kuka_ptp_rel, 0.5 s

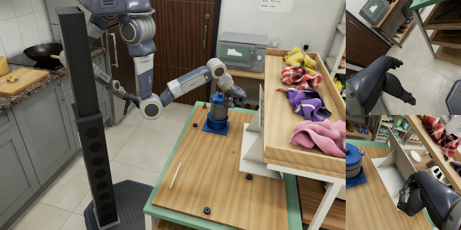R joints 57 14 -39 104 11 -78 -3, 471 -337 1074, -1 0 -100, 98 -21 0, 7, tips 18 31 107, 18 61 108, 7 45 65, -10 42 58, -22 42 52. L joints 2 -39 12 80 35 -5 -26, 191 288 796, 0 0 -100, -96 -29 0, 96, tips 15 12 123, 21 -106 124, 4 -106 125, -13 -107 122, -28 -104 102. Torso joints 814. Base. Camera -230 -1092 1655, 39 75 -53, 89 -45 2

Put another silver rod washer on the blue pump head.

R: PTP_REL {A1 -7.65, A2 0.98, A3 -2.78, A4 -1.01, A5 -5.61, A6 0.40, A7 10.45}
R: GRIP(0.0)
